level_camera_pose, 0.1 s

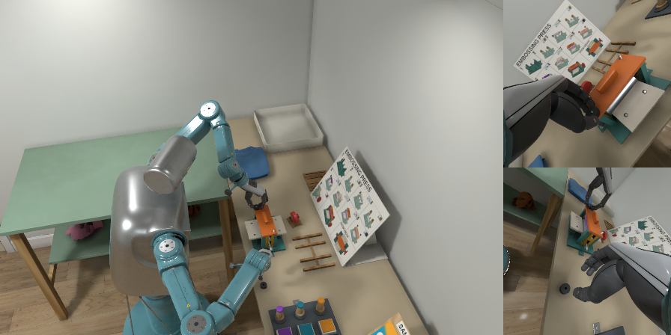R 2 1325 961, 0 100 1, 32 -1 95, 37, tips 15 21 124, 24 73 125, 6 73 125. L -18 1306 1280, 1 100 0, -100 1 3, 17, tips 15 -29 124, 24 -63 126, 6 -60 125. Base. Camera 1423, -2 65 76, 100 3 0
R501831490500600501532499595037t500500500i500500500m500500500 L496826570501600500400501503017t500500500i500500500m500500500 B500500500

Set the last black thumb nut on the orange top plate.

R500831490500600501532499595037 L496826570500600500409500541003t502479493i498512496m500509496
